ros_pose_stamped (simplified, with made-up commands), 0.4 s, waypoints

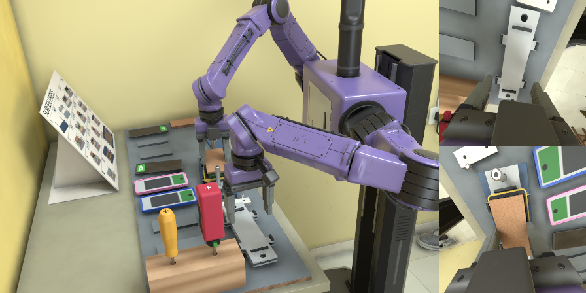R 439 26 81, 0 0 -100, 100 -3 0, 55. L 392 329 98, 0 0 -100, -98 -18 0, 77. Base. Camera 514 1119 662, -7 -89 -45, -99 11 -6
right_pose: {position: {x: 0.4392, y: 0.0261, z: 0.0812}, orientation: {x: -0.717, y: -0.697, z: 0.001, w: 0.001}}
right_gripper: {position: 0.0550}
left_pose: {position: {x: 0.3919, y: 0.3295, z: 0.0979}, orientation: {x: -0.769, y: 0.640, z: -0.001, w: 0.000}}
left_gripper: {position: 0.0775}
base: {forward: 0.0000, left: 0.0000, turn_left: 0.000}

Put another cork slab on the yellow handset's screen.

right_pose: {position: {x: 0.4391, y: 0.0262, z: 0.0700}, orientation: {x: -0.714, y: -0.700, z: -0.001, w: -0.002}}
right_gripper: {position: 0.0511}
left_pose: {position: {x: 0.3921, y: 0.3297, z: 0.0613}, orientation: {x: -0.769, y: 0.640, z: 0.000, w: 0.000}}
